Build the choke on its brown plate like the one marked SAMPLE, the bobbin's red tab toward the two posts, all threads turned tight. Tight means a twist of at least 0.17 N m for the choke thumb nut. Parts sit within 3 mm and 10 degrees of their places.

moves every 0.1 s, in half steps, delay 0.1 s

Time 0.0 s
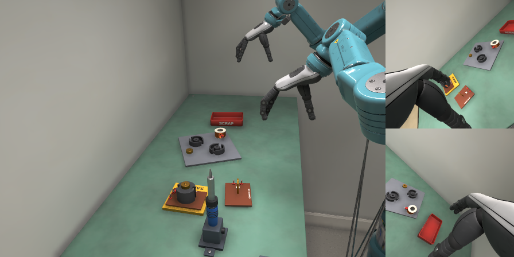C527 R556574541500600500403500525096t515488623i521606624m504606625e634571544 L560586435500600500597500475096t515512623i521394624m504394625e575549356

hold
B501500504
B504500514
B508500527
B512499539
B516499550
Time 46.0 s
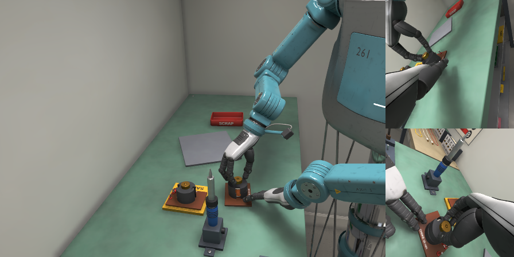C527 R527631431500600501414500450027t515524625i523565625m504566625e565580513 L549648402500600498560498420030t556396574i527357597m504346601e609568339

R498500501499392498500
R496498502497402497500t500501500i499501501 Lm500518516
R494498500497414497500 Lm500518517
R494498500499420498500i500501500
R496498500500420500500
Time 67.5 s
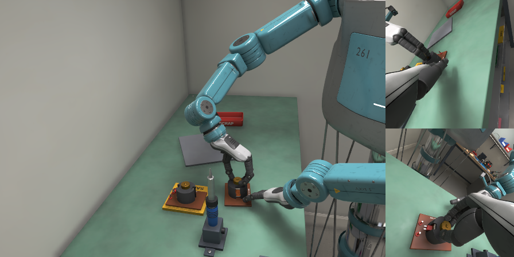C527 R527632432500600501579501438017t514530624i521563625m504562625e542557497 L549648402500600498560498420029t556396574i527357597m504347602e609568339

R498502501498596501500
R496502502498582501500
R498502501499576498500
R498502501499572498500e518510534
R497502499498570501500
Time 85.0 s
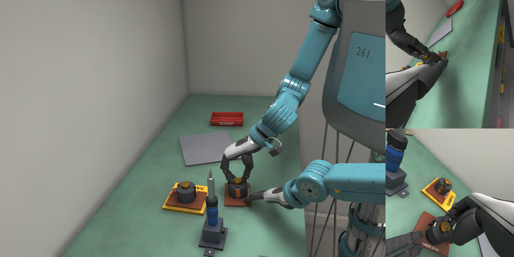C527 R526632431500600500404500528017t508530624i523562626m504562625e579590491 L549648402500600498560498420030t556396574i527357597m504347602e609568339

R500498500500408500500t501498500i500502500m500502500e466478594
R500500500500402500500t501495499i500505499m500505500 Lm501519518
R499502498499402498500t504496499i499505499m500504500
R502502499499408498500t505498500i498503500
R500500500497442499500t505500500 Lm500518516
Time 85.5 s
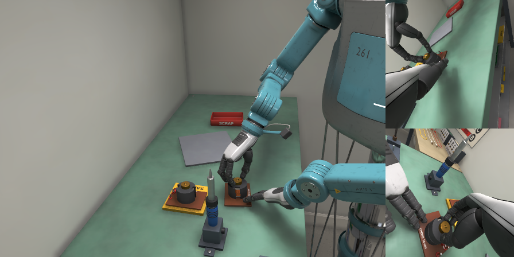C527 R526632431500600501415500447027t511525624i522568625m504567625e570583512 L549648402500600498560498420030t556396574i527357597m505346602e609568339

R498500501497478499500t503501500i499499500 Lm500518517
R499502498i500499500
Lm500518516
Lm500519517
hold
Rt501504500i500495500m500496500 Lm500519516
R499502498
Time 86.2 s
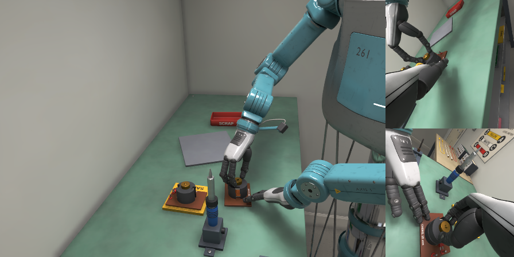C527 R527632431500600500426500433027t514525624i521567625m504567625e567579517 L549648402500600498560499420030t556396574i527357597m504347603e609568339

Ri500495500m500496500 Lm501518515
Rt500498500i500500499m500496500 Lm501519515
Rm500496500
Rm500496500
R500502500500514500500t501504500i500497500m500499500 Lm501520517
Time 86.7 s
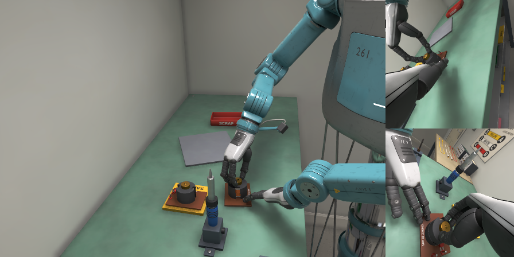C527 R527632431500600500426500433021t515526624i521564625m504561625e567579517 L549648402500600498560498420029t556396574i527357597m504347602e609568339

R500502500500542500500t501515497i499491498m500497498e520522476
R500500500500564500500t502523493i499485496m500494497
R499500498500572500500t503524492i499485495m500492496
R497500499500572500500t505524491i499484494m500490496
R496500502502572499500t506521493i499487495
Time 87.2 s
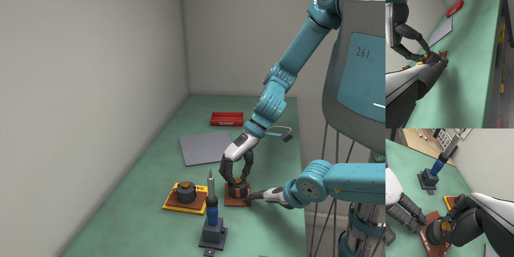C527 R527632431500600499404500473016t512530624i522561625m504562625e573585509 L549648402500600498560498420029t556396574i527357597m504347602e609568339

R497502503503572501500t507522493i499486495e523518432 Lm500520518
R497502503503570501500t509523492m501489496
R498502505503554501500t511523492i498487495
R500502504500528500500m501488495 Lm500519517
hold
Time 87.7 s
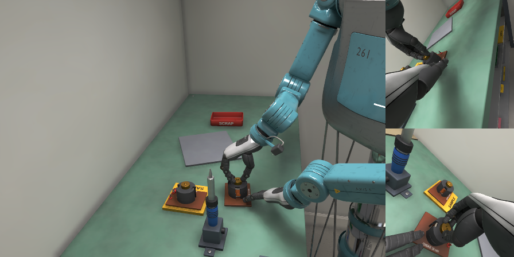C527 R526631430499600500404500529008t511535622i522557624m504561626e579590492 L549648402500600498560498420030t556396574i527357597m504347602e609568339

R502510504502502499500t506518493i498489496m501491496
Rt506520493i498488496
hold
R502510504501498497500t506517494i499490496m500492497
Rt505508498i499497499m500497499
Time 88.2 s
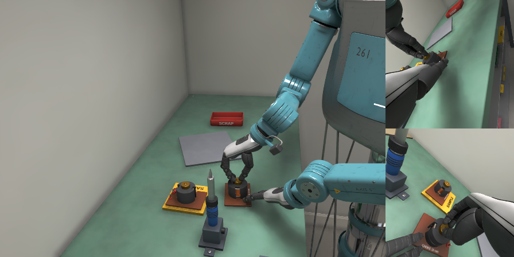C527 R526631431499600499405499531007t511536623i522556624m504560625e579590491 L549648402500600498560498420030t556396574i527357597m504347602e609568339

R502508504t504497501i500505501m500503500 Lm501519517
R502502504t504493501i500508501m500505500
R501492502t504492502i500509501m500505500
R500478500t502491502i499508501
R497472499t500496501i499503500m500501500
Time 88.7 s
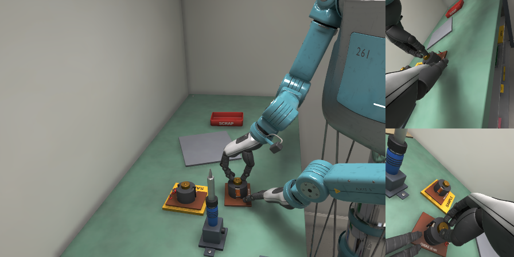C527 R527629431500600500405500530019t516530624i522564625m504565625e579590491 L549648402500600498560498420030t556396574i527357597m504347602e609568339

R497478499t499500500i500499500
R497488499
hold
Rt500501500
R500500500
hold
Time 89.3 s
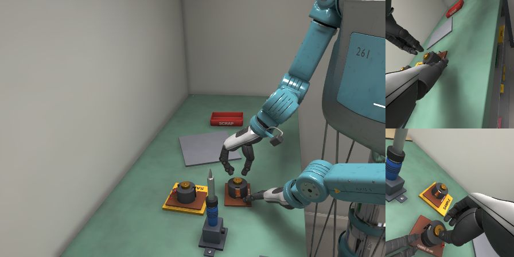C527 R526625431500600500405500530021t515529624i521564625m504565625e578589491 L549648402500600498560498420030t556396574i527357597m505347602e609568339

hold
hold
R497498499t500497500i500503500m500502500 L507502495m500519517
R499490498t500491500i500509500m500508500 L507478495
R504470498500496500500t500486500i500514500m500513500 L512440486
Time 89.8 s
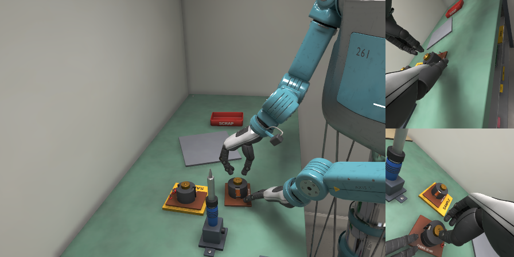C527 R526624431500600500405500530023t515528624i521566625m504566625e578589491 L549647402501600497560497420028t556396574i527357597m504350606e609568339

R514452496500488500500t500488500i500512500m500512500e486494508 L518404475m501511509
R529442492500464500500e481492527 L526388463m500494495
R541444489500438500500 L535396455m500485487
R547452489500430500500 L531420461m500485486
R549462488500436500500 L522448474m500492492
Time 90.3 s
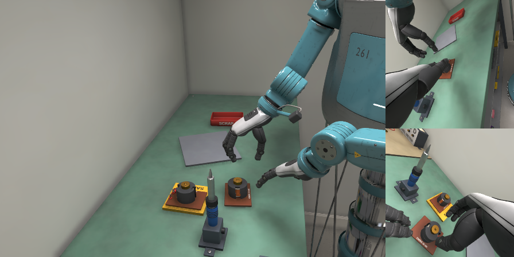C527 R533611429500600500400500498050t515515625i521579625m504579625e575588496 L556623393504600493560492420026t556396575i527357597m505353609e613557326

R539472490502456499500 L509476485m500496495
R525482492502478499500 L502492495
R513492495499492498500
hold
hold
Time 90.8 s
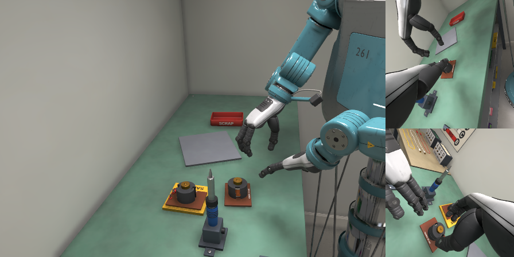C527 R541606427500600500405500470050t515514625i521579625m504580625e573587501 L558618391505600493560491420029t556396574i527357597m505347602e616553322

hold
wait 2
R501500502
hold
R500500500
hold
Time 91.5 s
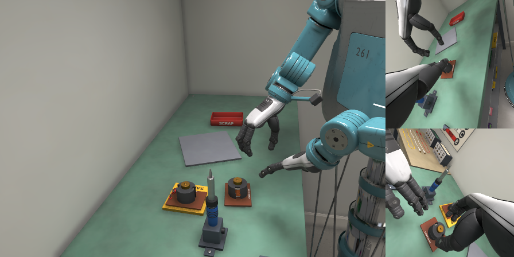C527 R541606427500600500405500470050t515514625i521579625m504580625e573587501 L558618391505600493560491420029t556396574i527357597m505347602e616553322

hold
hold
hold
hold
hold
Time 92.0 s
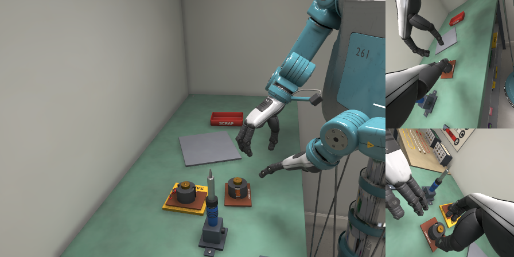C527 R541606427500600500405500470050t515514625i521579625m504580625e573587501 L558618391505600493560491420029t556396574i527357597m505347602e616553322

hold
hold
hold
hold
hold
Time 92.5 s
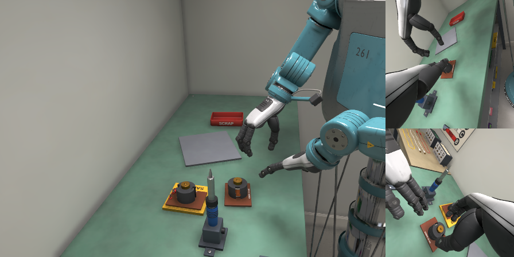C527 R541606427500600500405500470050t515514625i521579625m504580625e573587501 L558618391505600493560491420029t556396574i527357597m505347602e616553322

done
